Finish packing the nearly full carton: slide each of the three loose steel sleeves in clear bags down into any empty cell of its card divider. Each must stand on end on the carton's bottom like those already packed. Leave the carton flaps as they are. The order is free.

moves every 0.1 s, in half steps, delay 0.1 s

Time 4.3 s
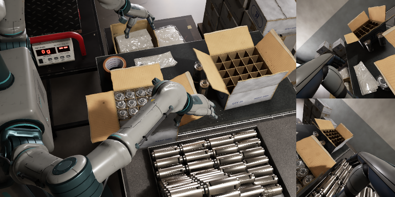C555 R539725393500600500590500545093t515490622i521603619m504605623r487605619l472601598e467660312 L495732497500600499410499455093t515510622i521397619m504395623r487394619l472398598e410633459

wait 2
Li501500500r500508502l500502501
Li502500500m501500500r500536501l501519507
Lm502500500r501558485l504543503
Lm502500500r503561465l509561482
Li501500500r504539462l509549468
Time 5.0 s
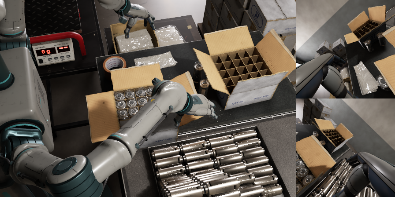C555 R539725393500600500590500545093t515490622i521603619m504605623r487605619l472601598e467660312 L495732497500600499410499455093t515510622i523397619m505395623r487429620l473418605e410633459

Lr503517472
Ll503507484
Lt500499500i500501500m500501500l502502494
L508504498498496497500t500488500i500510503m500512500r500500497l501501497
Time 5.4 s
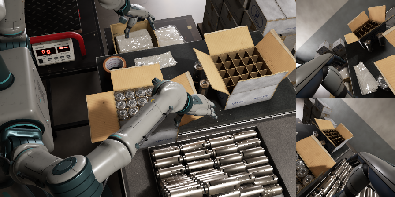C555 R539725393500600500590500544093t515490622i521603619m504605623r487605619l472601598e467660312 L495732497500600499410499455093t515510622i524397619m506395623r491468581l481467574e410633459

L520510495493492492500i500510503
L536518490488488488500t500489500m500512500r500500498
L547526485485482483500i500508502m500504500
L557530482483478480500t500496500i500505501m500505500
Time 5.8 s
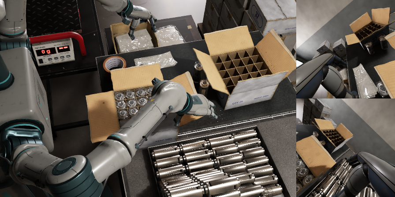C555 R538725393500600500590500544093t515490622i521603619m504605623r487605619l472601598e467660312 L500734496505600495413501450077t515499622i524406622m506407623r491468579l481468571e413635460

L561530482480478479500t500497500i500504501
L561532482480476479500t500497500
L560532483480476479500t500497500m500502500
L560532480481476476500t500487499i499506500m500507499r500501496l501500497
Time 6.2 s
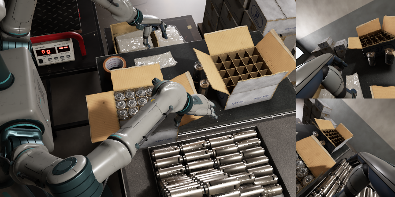C555 R539725393500600500590500544093t515490622i521603619m504605623r487605619l472601598e467660312 L513741492521596483424505436068t515494622i524412623m506411623r491468578l481468571e423639462

L560532480481476476500t500496500i500501500m500503500r500500499l501500499
L560532480479476477500t501488499i500506500m500506499r500501496l501500497
L561532482479476477500t500507500i501497500m500496500r500500501l500500502
L560532480482476478500i500497500
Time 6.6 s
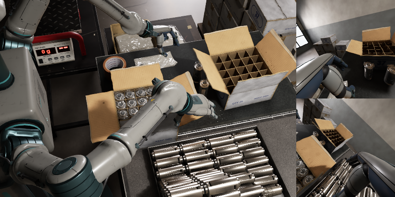C555 R539725393500600500590500544093t515490622i521603619m504605623r487605619l472601598e467660312 L527748487540588474438506422056t515486622i523415623m506416623r491469577l482468569e434647465

L560532480482478478500l500499502
L552528482484480482500
L543522486486484485500
L532516487490488487500
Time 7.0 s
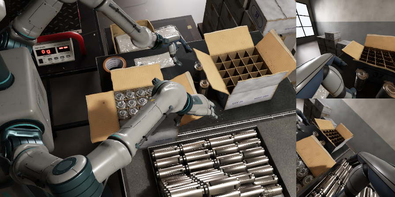C555 R539725393500600500590500544093t515490622i521603619m504605623r487605619l472601598e467660312 L541754483557577471453502412066t515493622i524412623m506412622r491469578l481468570e443656467

L523512491492490491500
L515508493496494493500
hold
hold
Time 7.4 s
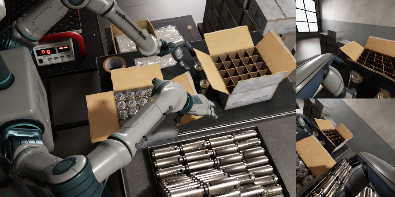C555 R539725393500600500590500544093t515490622i521603619m504605623r487605619l472601598e467660312 L546757480565571471459500409066t515493622i524412623m506412622r491469578l481467570e447661467

hold
L502502499i500498500m500501500
L513514494t500490500i500509500m500505500
L524528490
L528534488i500509500m500505500
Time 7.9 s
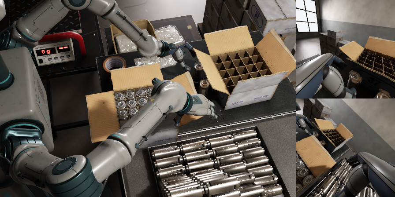C555 R538725393500600500590500544093t515490622i521603619m504605623r487605619l472601598e467660312 L548758480565571471459500409064t515491622i524413623m506413623r491469578l481467570e449663466

L526530489t500501500i500502500m500505500
L520520490t500503500i500501500m500505500
L513512494t500501500i500501500
Lt500498500
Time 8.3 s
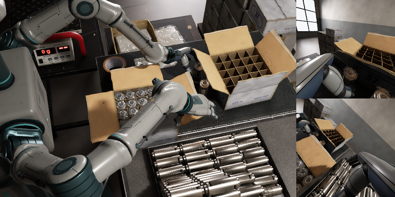C555 R539725393500600500590500544093t515490622i521603619m504605623r487605619l472601598e467660312 L553765478565571471459500409051t515486622i524421623m506420623r491469578l481467570e453669464

L500502500t500498500
Lt500492499i500504500m500505500r500500498l501501499
Lt500498500i500502500m500501500r499500500l501500500
Lt500497500i500504500m500503500r500500501l501500501
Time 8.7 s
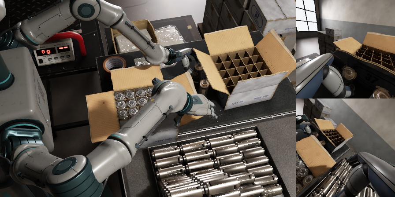C555 R539725393500600500590500544093t515490622i521603619m504605623r487605619l472601598e467660312 L554765477565571471459500409046t515483622i523423623m506423623r491469578l481468570e454670464

Lt500492501i500507500m500504501r500500501
Lt500492500m500504500
Lt500496500i500503500m500505500
Lt500497499i500505499m500502499
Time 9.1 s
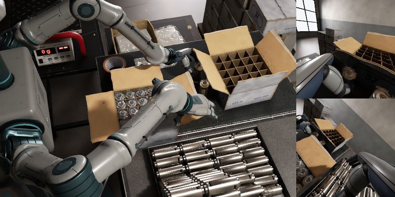C555 R539725393500600500590500544093t515490622i521603619m504605623r487605619l472601598e467660312 L554765477565571472459500409035t515477623i524428623m506427623r491469578l482468570e454670464

Lt501489497i499509499m500505499r500501497l501500498
Lt502481494i499512498m500508497r500501496l501501496
Lt502479493m500509497r500501496l502501496
L497500499i499513497m500510497r500501496l502501496
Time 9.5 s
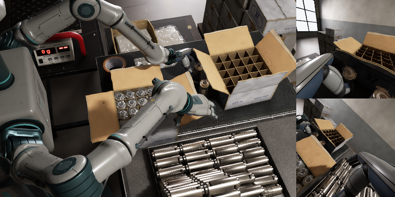C555 R539725393500600500590500544093t515490622i521603619m504605623r487605619l472601598e467660312 L554765477565571471459500409033t515477622i524429623m506429623r491469577l482468568e454670464

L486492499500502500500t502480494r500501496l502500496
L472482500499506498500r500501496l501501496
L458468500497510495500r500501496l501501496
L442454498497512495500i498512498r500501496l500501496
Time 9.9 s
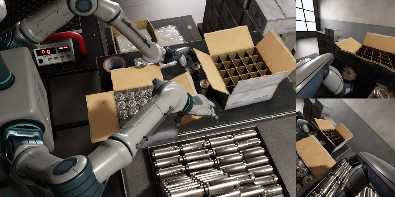C555 R539725393500600500590501545093t515490622i521603619m504605623r487605619l472601598e467660312 L550763477564570469457500410032t514477622i524430623m506430622r492471572l484469562e452667466

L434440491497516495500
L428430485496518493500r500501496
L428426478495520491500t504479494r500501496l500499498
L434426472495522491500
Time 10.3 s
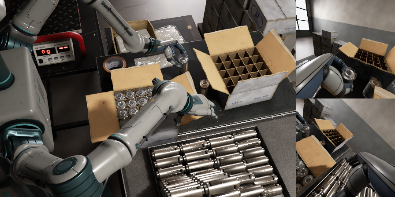C555 R539725393500600500590500545093t515490622i521603619m504605623r487605619l472601598e467660312 L535750475563566460447500415032t514477622i524430623m506430622r492472568l483470559e438656478

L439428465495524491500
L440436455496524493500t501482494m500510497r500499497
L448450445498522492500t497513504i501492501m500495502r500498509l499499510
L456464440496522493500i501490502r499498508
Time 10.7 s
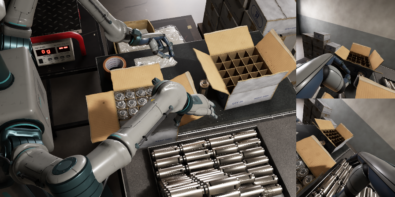C555 R538725393500600500590500545093t515490622i521603619m504605623r487605619l472601598e467660312 L521734466560561448434502425001t518456616i523442621m506439620r492472566l483469557e418648487

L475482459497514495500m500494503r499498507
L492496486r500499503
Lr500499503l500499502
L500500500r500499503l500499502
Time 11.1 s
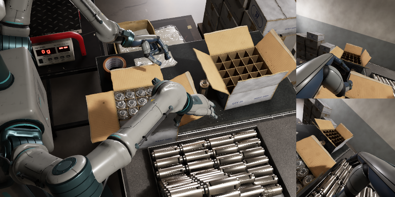C555 R538725393500600500590500544093t515490622i521603619m504605623r487605619l472601598e467660312 L517731458558558442428503431026t515473622i524432623m506432623r492470575l482468567e411648490

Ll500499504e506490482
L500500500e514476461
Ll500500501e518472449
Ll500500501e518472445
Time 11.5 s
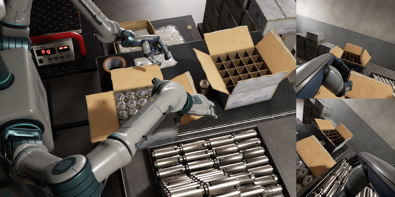C555 R538725393500600500590500544093t515490622i521603619m504605623r487605619l472601598e467660312 L517731458557558442428503431027t515473622i524432623m506432623r491469578l482468570e413645486

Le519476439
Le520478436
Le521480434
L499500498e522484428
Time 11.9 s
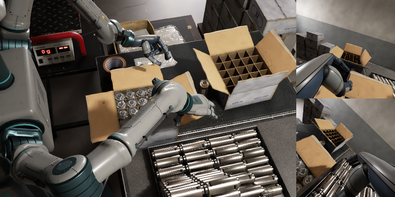C555 R538725393500600500590500544093t515490622i521603619m504605623r487605619l472601598e467660312 L517731459558558442428503431027t515473622i524432623m506432623r491469578l482468570e417640474

Lt500501500i500499500m500498500e523488425
L494508509500502500500t500513500i500487500m500487500e517498462
L482518525499508498500t500520500i500480500m500480500e508508514
L470530544497514499500e499518564
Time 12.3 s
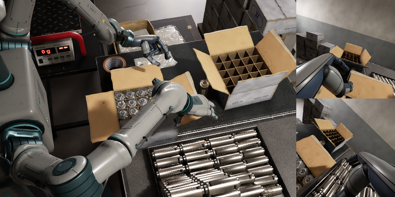C555 R539725392500600500590500544093t515490622i521603619m504605623r487605619l472601598e467660312 L516732459557558442427503432040t515479622i524425623m506425623r491469578l482468570e421638461

L459542560495520499500e488530601
L450550568493522500500
L446556573493524500500
L446556570495526499500
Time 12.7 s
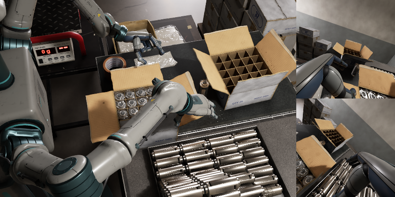C555 R539725393500600500590500545093t515490622i521603619m504605623r487605619l472601598e467660312 L506741472548555431418501443066t515493622i524412623m506412623r491469578l482468570e419644479

L448560564495526499500
L454560551496522500500
L464554533497516499500
L475544520497512499500
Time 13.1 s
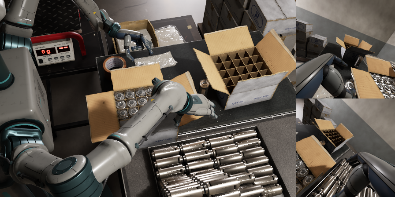C555 R538725393500600500590500545093t515490622i521603619m504605623r487605619l472601598e467660312 L495754485536551422409500458067t515493622i524412623m506412623r491469578l482468570e416656497

L483536510498510501500
L490522506500506500500
L497508502
hold
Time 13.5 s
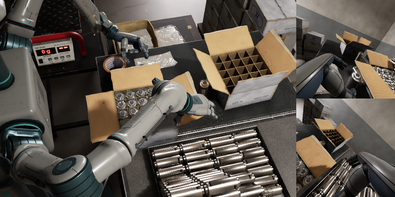C555 R539725393500600500590500544093t515490622i521603619m504605623r487605619l472601598e467660312 L492760487532550419407500463067t515493622i524412623m506412623r491469578l482468570e417663502

hold
hold
L502502496i500499500m500501500
L508508483t500490500i500509500m500510500
L515516470
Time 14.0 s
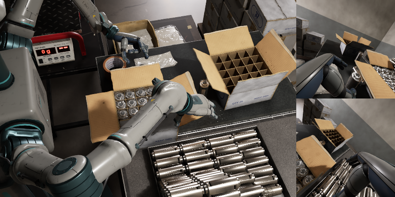C555 R539725393500600500590500544093t515490622i521603619m504605623r487605619l472601598e467660312 L492760487532550419407500464067t515493622i524412623m506412623r491469578l482468570e417664502

L516520465i500509500m500505500
L515520467t500501501i500502500m500503500
L511514475t500503500i500502500
L507510484t500501500i500501500
